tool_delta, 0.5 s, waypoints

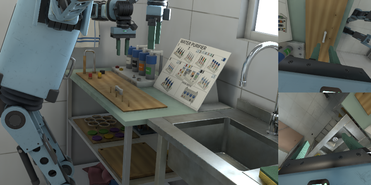R 60 190 1228, -1 100 0, 19 0 98, 110. L -60 330 1765, 1 100 0, -92 1 -40, 29. Base. Camera 543, 2 28 96, 100 -6 0

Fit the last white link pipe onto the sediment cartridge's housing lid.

R499499500499500500500 L501500500 B494521500
